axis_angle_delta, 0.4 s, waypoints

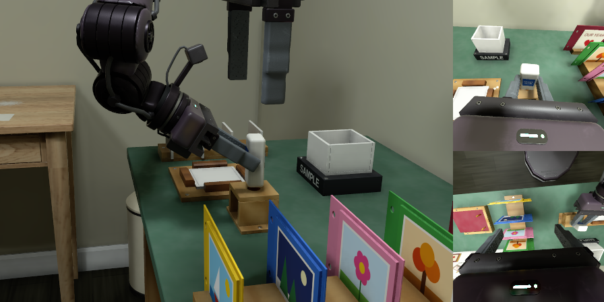R 418 -254 256, 0 0 -100, 0 100 0, 110. L 478 -51 101, 84 -9 -53, -12 -99 -1, 33. Base. Camera 253 -773 355, 24 92 -31, 97 -25 3

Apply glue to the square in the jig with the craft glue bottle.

right position: 0.0 0.0 0.0
left position: 0.0 0.0 -0.7; gripper: 2.8
base: 0.0 0.0 0.0
